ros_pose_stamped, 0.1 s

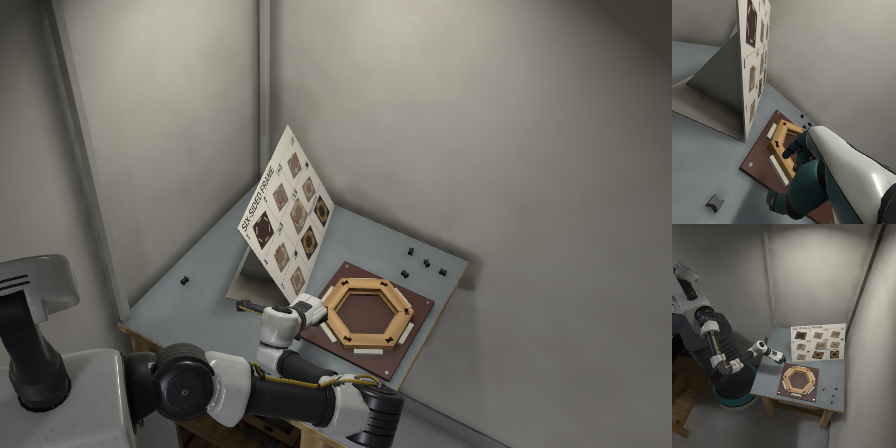R 339 -487 91, 13 -17 -98, 70 -68 21, 32, tips 15 14 124, 15 79 125, 6 43 74, -10 41 66, -21 39 59. Base. Camera -589 -177 1390, 67 -26 -70, -29 -95 7
pose: {position: {x: 0.3394, y: -0.4869, z: 0.0915}, orientation: {x: 0.916, y: 0.387, z: 0.029, w: 0.105}}
gripper: {position: 0.0321}
thumb: {thumb_x: 0.0148, thumb_y: 0.0141, thumb_z: 0.1241}
index: {index_x: 0.0148, index_y: 0.0793, index_z: 0.1255}
middle: {middle_x: 0.0059, middle_y: 0.0432, middle_z: 0.0738}
ring: {ring_x: -0.0101, ring_y: 0.0407, ring_z: 0.0655}
little: {little_x: -0.0212, little_y: 0.0395, little_z: 0.0594}
base: {forward: 0.0000, left: 0.0000, turn_left: 0.000}

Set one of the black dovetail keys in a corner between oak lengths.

pose: {position: {x: 0.3419, y: -0.4561, z: 0.0849}, orientation: {x: 0.931, y: 0.355, z: 0.077, w: 0.034}}
gripper: {position: 0.0320}
thumb: {thumb_x: 0.0149, thumb_y: 0.0142, thumb_z: 0.1242}
index: {index_x: 0.0148, index_y: 0.0798, index_z: 0.1251}
middle: {middle_x: 0.0060, middle_y: 0.0431, middle_z: 0.0739}
ring: {ring_x: -0.0102, ring_y: 0.0408, ring_z: 0.0657}
little: {little_x: -0.0208, little_y: 0.0395, little_z: 0.0594}
base: {forward: -0.0001, left: -0.0001, turn_left: 0.000}
